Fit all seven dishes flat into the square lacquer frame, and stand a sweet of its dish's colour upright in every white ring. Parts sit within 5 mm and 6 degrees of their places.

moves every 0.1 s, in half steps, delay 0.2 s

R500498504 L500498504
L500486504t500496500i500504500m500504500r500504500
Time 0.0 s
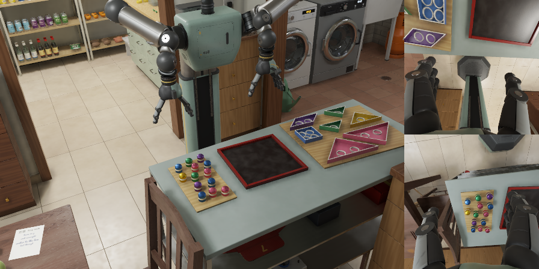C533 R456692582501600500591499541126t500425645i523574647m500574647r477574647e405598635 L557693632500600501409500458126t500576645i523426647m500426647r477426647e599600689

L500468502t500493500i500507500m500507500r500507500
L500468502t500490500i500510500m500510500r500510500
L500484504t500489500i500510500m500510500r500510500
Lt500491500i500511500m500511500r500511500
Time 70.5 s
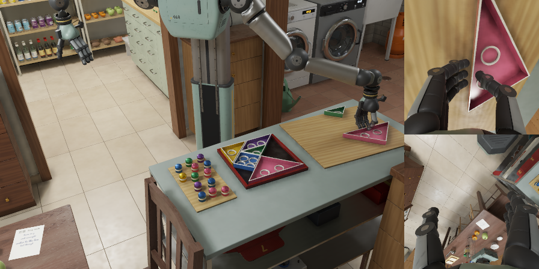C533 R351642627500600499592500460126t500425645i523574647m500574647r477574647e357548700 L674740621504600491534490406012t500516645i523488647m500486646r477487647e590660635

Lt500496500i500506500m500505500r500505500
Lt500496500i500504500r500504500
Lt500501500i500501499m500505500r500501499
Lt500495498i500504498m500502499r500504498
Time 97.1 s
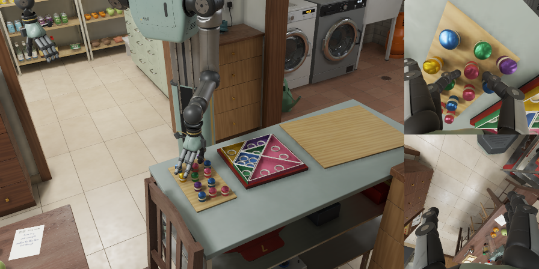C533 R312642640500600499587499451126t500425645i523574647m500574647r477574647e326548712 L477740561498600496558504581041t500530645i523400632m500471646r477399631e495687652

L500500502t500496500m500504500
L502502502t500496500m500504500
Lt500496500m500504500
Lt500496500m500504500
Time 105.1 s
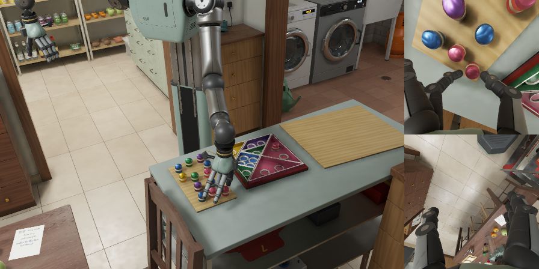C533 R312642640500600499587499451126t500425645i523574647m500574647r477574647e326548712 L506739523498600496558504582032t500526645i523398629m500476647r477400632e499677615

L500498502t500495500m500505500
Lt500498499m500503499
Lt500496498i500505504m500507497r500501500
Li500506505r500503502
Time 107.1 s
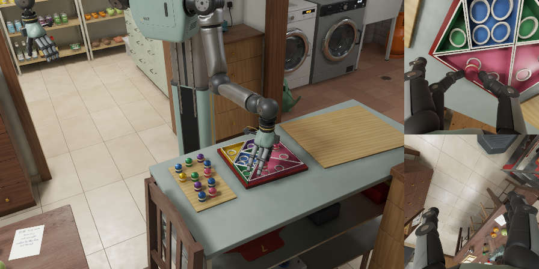C533 R312642640500600499587499451126t500425645i523574647m500574647r477574647e326548712 L547732551497600497558504582024t500522645i523413641m500480647r477410638e506683631

hold
hold
hold
hold
L500502500t500496499m500505499r500501501
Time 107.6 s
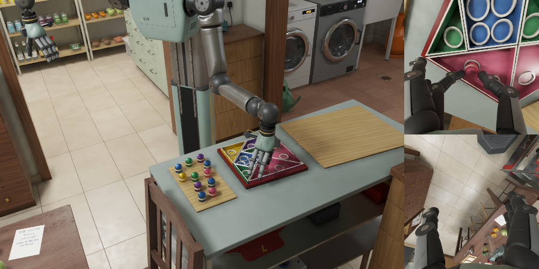C533 R312642640500600499587499451126t500425645i523574647m500574647r477574647e326548712 L547736551498600497558504582024t500522645i523413641m500480647r477412640e506683632

L500508500t500499500m500502500r500501500
L500510500t500501500m500499500r500500499
L500510502r500499500
Lt500501500
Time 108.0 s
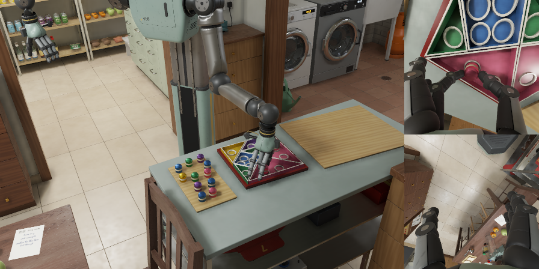C533 R312642640500600499587499451126t500425645i523574647m500574647r477574647e326548712 L547737551498600497558504582025t500522645i523413641m500479647r477413640e506683632

L502498502t500501500m500499500
L502482502t500503500m500497500r500501500
L496468498t500507500i500495497m500494500r500496497
L470466485500498500500i500490493m500494500r500491493
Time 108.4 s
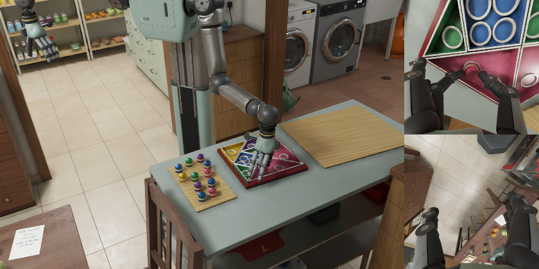C533 R312642640500600499587499451126t500425645i523574647m500574647r477574647e326548712 L547738551498600497558504582028t500524645i523413641m500478647r477412640e506683632

L442468470500494500500i500488491r500489492
L421480458500488500500i500490492r500491494
L408490452500486500500i500493495r500494496
L404496448500486500500i500496497r500496497
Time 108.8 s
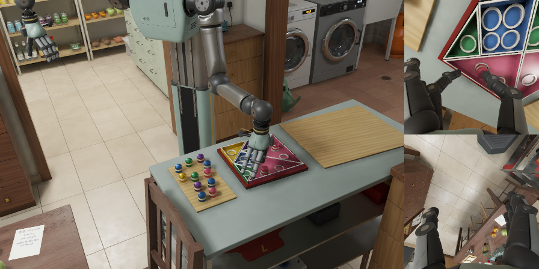C533 R312642640500600499587500451126t500425645i523574647m500574647r477574647e326548712 L539731546498600497555504583040t500530645i523404634m500472647r477403634e505683631

L402498447498486500500i500498498
L402498449498486500500
L404498448498486500500i500499499
L406500448500486502500
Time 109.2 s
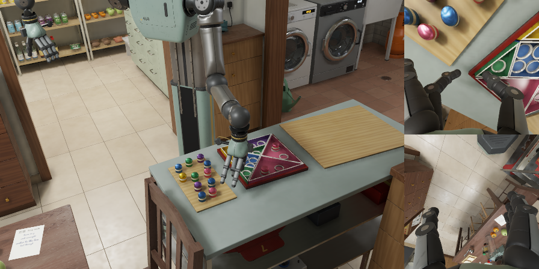C533 R312642640500600499587499451126t500425645i523574647m500574647r477574647e326548712 L517731534499600497546503589041t500530645i523398630m500472647r477398630e502681626

L412504453500488502500
L434510465498492500500
L460516480498494500500
L483510494
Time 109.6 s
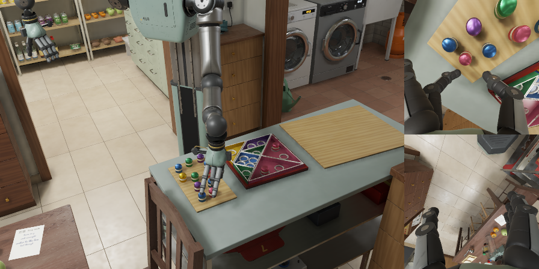C533 R312642640500600499587499451126t500425645i523574647m500574647r477574647e326548712 L497732523499600497537503593041t500530645i523397629m500471647r477398630e497677616

hold
hold
L502500502
L500502500t500497500m500503500
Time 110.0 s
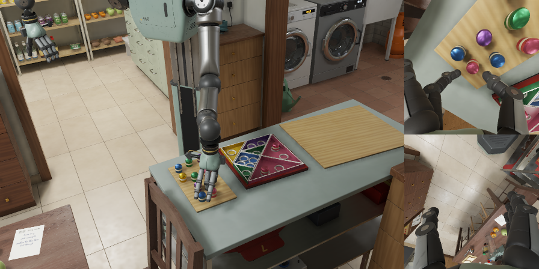C533 R312642640500600499587499451126t500425645i523574647m500574647r477574647e326548712 L493733521499600496535504594041t500530645i523397629m500471647r477398630e495676614

L502514502t500494500m500506500
L504526502
L502528502t500494500m500506500
L500522502t500494500m500506500
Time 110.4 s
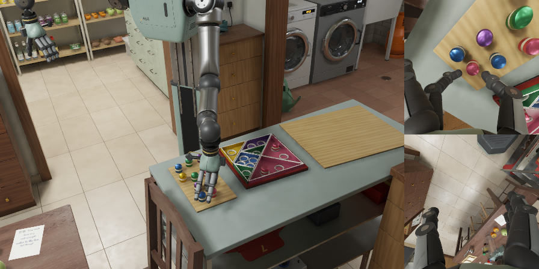C533 R312642640500600499587499451126t500425645i523574647m500574647r477574647e326548712 L494736521499600496535504594035t500527645i523397629m500475647r477398630e495676614

L502510502t500494500m500506500
L502502502t500498499m500503499
Lt500496498i500503503m500508497r500501501
Lt500496498i500506505r500504503
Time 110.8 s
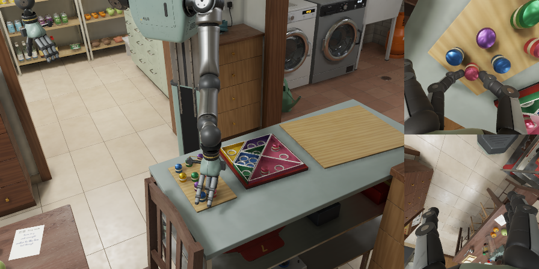C533 R312642640500600499587499451126t500425645i523574647m500574647r477574647e326548712 L494740521499600496535504594026t500523646i523397629m500479648r477398630e495676614

Lt500494498i500506505m500509497r500506505
Li500506505m500508498r500506505
L500496502i500506505r500506505
L500480502i500507505
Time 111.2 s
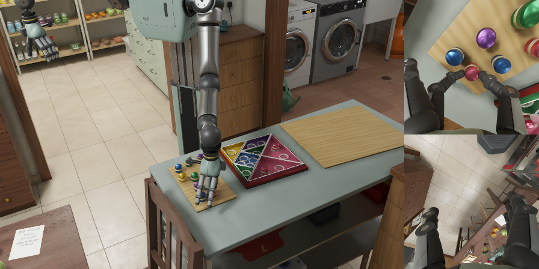C533 R312642640500600499587499451126t500425645i523574647m500574647r477574647e326548712 L494740521499600496535504594025t500522645i523403633m500480647r477402633e495676614

L504462504t500495499i500503502r500502501
L526446513
L551440527i500502501
L579458542
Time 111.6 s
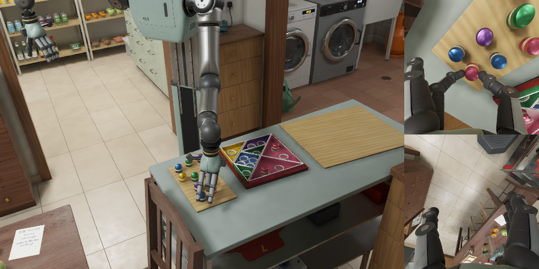C533 R312642640500600499587499451126t500425645i523574647m500574647r477574647e326548712 L494734522499600496535504594025t500522645i523409638m500480647r477408638e495676614

L598482553
L607494557i500503502
L605498555
L605500555
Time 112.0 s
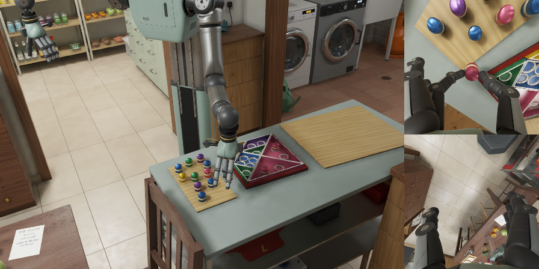C533 R312642640500600499587499451126t500425645i523574647m500574647r477574647e326548712 L513727531499600496535504594025t500522645i523411639m500480647r477411640e501680621

L607500557e527508529
L607500557e527506525
L607500555e524504519
L609502556e524502515
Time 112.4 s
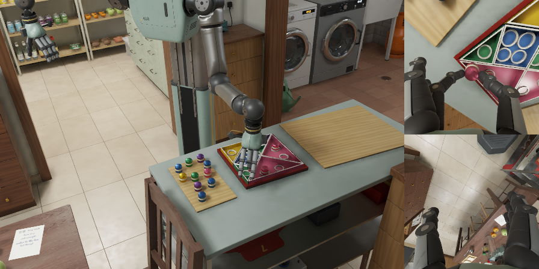C533 R312642640500600499587499451126t500425645i523574647m500574647r477574647e326548712 L536727543499600496535504593025t500522645i523413641m500480647r477411640e506682629

L602506553e521500510
L577520542e515498508
L551532529e511498507
L524536515
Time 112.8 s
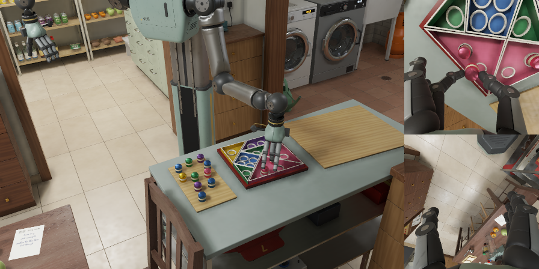C533 R312642640500600499587499451126t500425645i523574647m500574647r477574647e326548712 L558728555499600496535505594025t500522645i523413641m500480647r477411640e510683632

L507532505
L498518502
hold
L500498502
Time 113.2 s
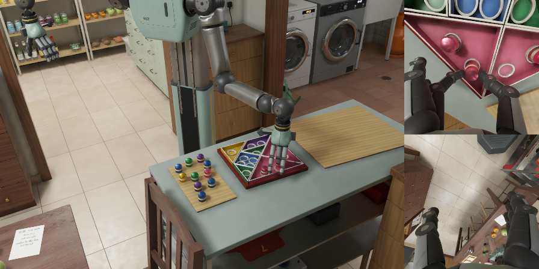C533 R312642640500600499587499451126t500425645i523574647m500574647r477574647e326548712 L563736557499600496535504594025t500522645i523413641m500480647r477411640e511683633

L500498502498500500500
hold
L500498500
Lt500496499m500506498r500496497
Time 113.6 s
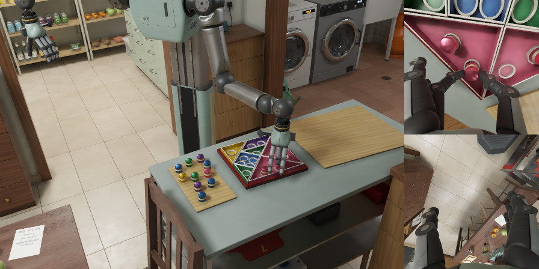C533 R312642640500600499587500451126t500425645i523574647m500574647r477574647e326547712 L563736557499600495535505593025t500522645i523413641m500480647r477411640e511683633

L500502500t500499500m500502500r500499499
L500508500t500501500m500499500r500499500
L500510502
L500510502t500501500m500499500
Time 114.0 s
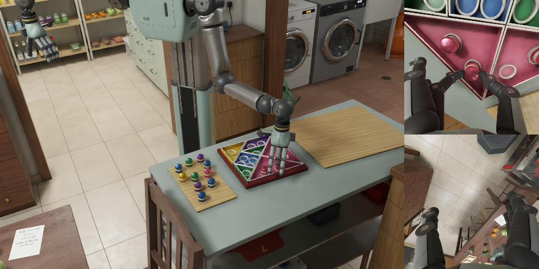C533 R312642640500600499587499451126t500425645i523574647m500574647r477574647e326548712 L563736557499600495535505593026t500523645i523413641m500479647r477412641e511683633

Lt500501500
L500498502t500503500m500497500
L500478502t500507499i500495497m500493499r500496497
L492462501500496500500i500490493r500491494
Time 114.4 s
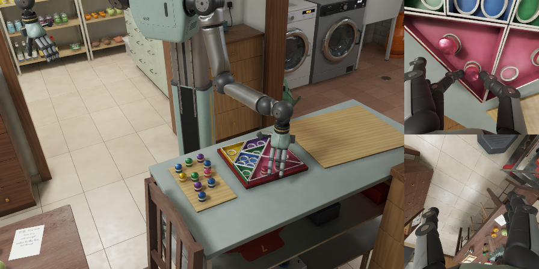C533 R312642640500600499587499451126t500425645i523574647m500574647r477574647e326547712 L563738557499600495535505593029t500524645i523413641m500478647r477411640e511683633

L455462497500480500500t500504500i500489492r500490492
L411472496500464500500i500491493m500498500r500491493
L385484495500456500500i500493494r500494495
L373494494500450500500
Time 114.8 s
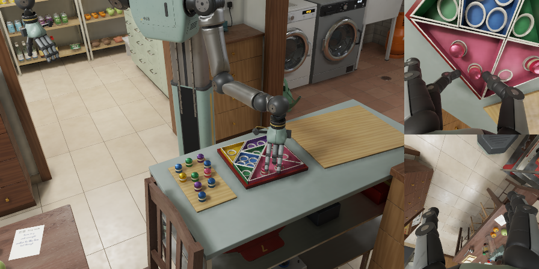C533 R312642640500600499587500451126t500425645i523574647m500574647r477574647e326547712 L556732556500600495525505597041t500530645i523403634m500472646r477403633e510683634

L374498492500448500500r500499499
L372498492500446502500r500498498
L374498492500446502500
L374498492500448502500
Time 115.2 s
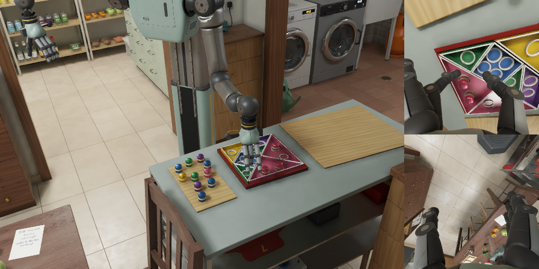C533 R312642640500600499587499451126t500425645i523574647m500574647r477574647e326547712 L528730554502600495488505599041t500530645i523398630m500471646r477399631e507685643

L374500492500448502500
L380502491500450502500
L411512494500462502500
L443518496498474502500
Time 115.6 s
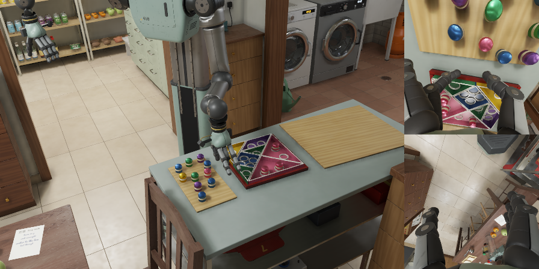C533 R312642640500600499587499451126t500425645i523574647m500574647r477574647e326547712 L500731553504600497450505586041t500530645i523398629m500471646r477399631e509685641

L472512499498486502500
hold
hold
hold
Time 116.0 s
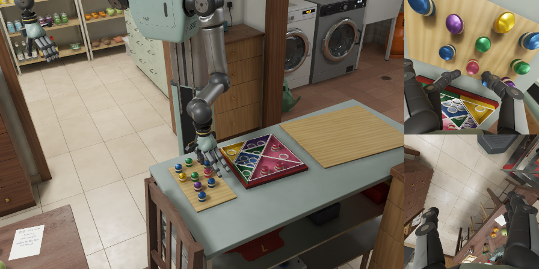C533 R312642640500600499587499451126t500425645i523574647m500574647r477574647e326547712 L489734552504600497436505577041t500530645i523398629m500471646r477399631e506685638

L502514502500502500500t500498500m500502500r500498498
L502528502t500495500m500505500
L502530504t500494500
L502522504t500494500m500505500
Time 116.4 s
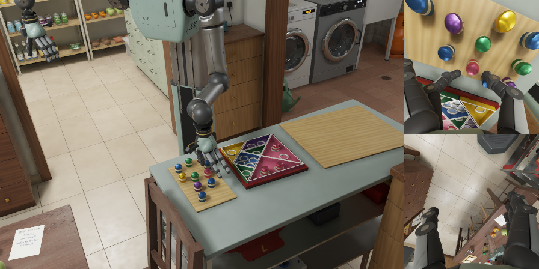C533 R312642640500600499587499451126t500425645i523574647m500574647r477574647e326547712 L489736552504600497437505577040t500530645i523398629m500472646r477399631e505685638

L502512502t500494500m500505500
Lt500494500m500505500
Lt500494500m500505500
L502498502t500497499m500504499r500498498
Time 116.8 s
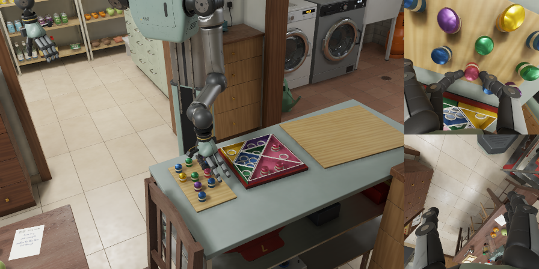C533 R312642640500600499587499451126t500425645i523574647m500574647r477574647e326547712 L489740552504600497437505577028t500523645i523398629m500478647r477400631e503685639

Lt500496498i500505504m500507497r500501501
Lt500497498i500506505r500503503
L502496502t500494499i500506505m500509498r500504503
L502480502t500494499i500506505m500508499r500504503
L506460501i500507505r500503502
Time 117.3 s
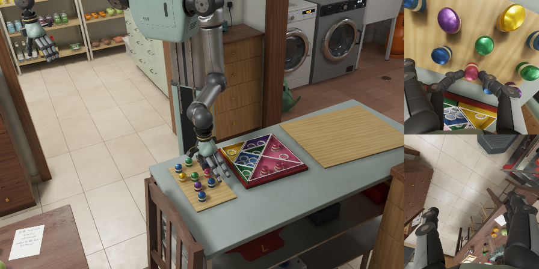C533 R312642640500600499587499451126t500425645i523574647m500574647r477574647e326548712 L489740552504600497437505577025t500522645i523401632m500479646r477401633e503685639

L531446509i500507505m500508498r500504503
L564440519r500505503
L596458530i500504502e549498521
L613482536
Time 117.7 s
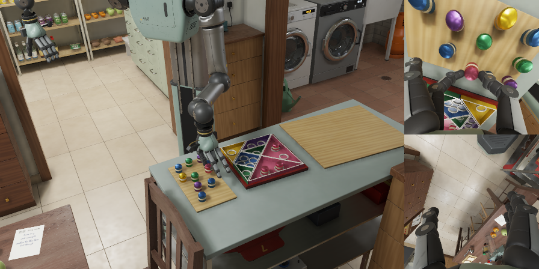C533 R312642640500600499587499451126t500425645i523574647m500574647r477574647e326547712 L492732553504600496437505577025t500521645i523409638m500479647r477406636e508685639

L623496539i500502501r500504502
L621500539
L621500537
L623502537
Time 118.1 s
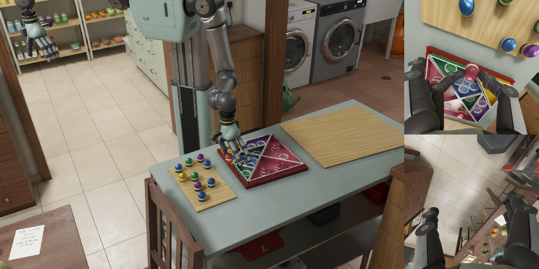C533 R312642640500600499587499451126t500425645i523574647m500574647r477574647e326548712 L515727560503600497437505577025t500521645i523413640m500479647r477411639e515685647

L621502537
L623500539
L623500539
L617506537
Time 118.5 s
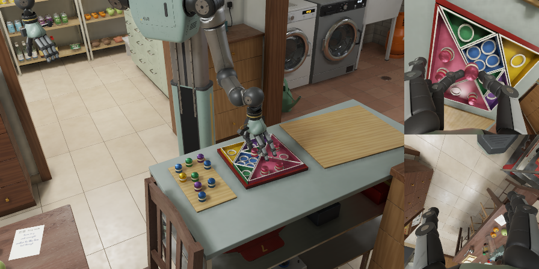C533 R312642640500600499587499451126t500425645i523574647m500574647r477574647e326548712 L541727567503600497437505577025t500521645i523413641m500479647r477413640e515685651

L594518530
L569532523
L536536512
L511532505
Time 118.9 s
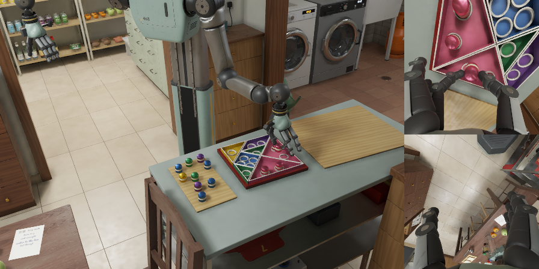C533 R312642640500600499587499451126t500425645i523574647m500574647r477574647e326548712 L566729575503600496437504577025t500521645i523413641m500479647r477413640e515685648

L500518500
hold
hold
hold
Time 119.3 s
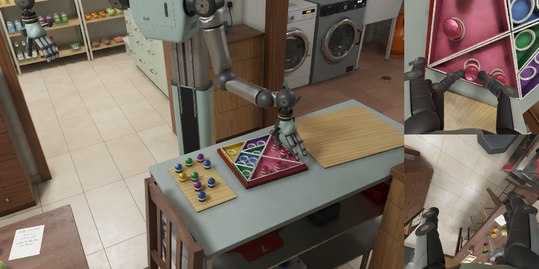C533 R312642640500600499587499451126t500425645i523574647m500574647r477574647e326548712 L571735576503600497437505577025t500521645i523413641m500479647r477413640e513685646

L500506504t500497499m500504499
L500512504t500499500m500501500
L500514502t500501500m500499500
L500512500
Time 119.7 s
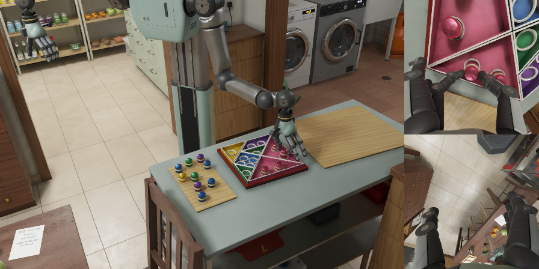C533 R312642640500600499587499451126t500425645i523574647m500574647r477574647e326548712 L571737577504600497437505577025t500521645i523413641m500479647r477413640e513685646

Lt500502500m500499500
L500498502
L500482502t500506500i500499499m500495500r500499499
L494468503t500508499i500492495m500493499r500492495
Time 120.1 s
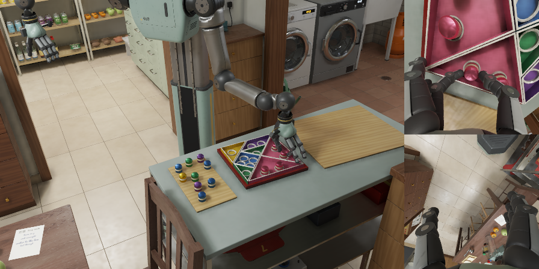C533 R312642640500600499587499451126t500425645i523574647m500574647r477574647e326548712 L571739577504600497437505577029t500523646i523413641m500477647r477413640e512685645

L466462502500498500500t500506499i500489492m500495499r500488492
L432466504502494502500i500489492r500488492
L406478502500492502500i500491493r500492494
L392490502500492500500r500495496
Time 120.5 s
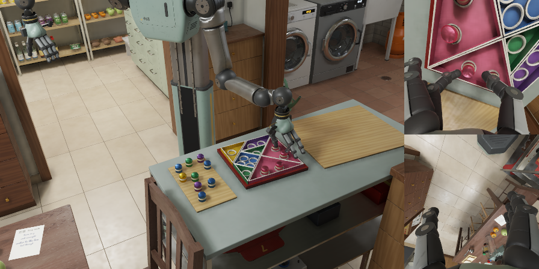C533 R312642640500600499587500451126t500425645i523574647m500574647r477574647e326548712 L566732577504600497436505576040t500529645i523405635m500471647r477405635e514685648

L388496502500490500500e505498544
L384498503500490502500i500498499e510496537
L388500502500490502500r500499499e513496527
L386500503500490502500
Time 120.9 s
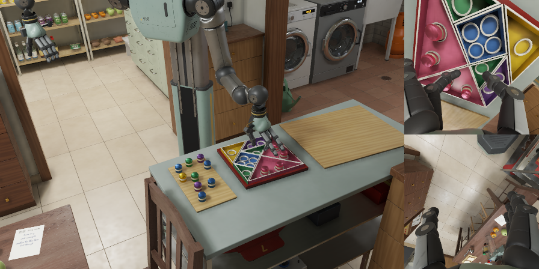C533 R312642640500600499587499451126t500425645i523574647m500574647r477574647e326548712 L541730577504600497431505572041t500530645i523398630m500471647r477398630e514686659

L387498500500490502500
L385498501498490502500i500498498
L387498500498490502500i500498498
L387498500500490502500
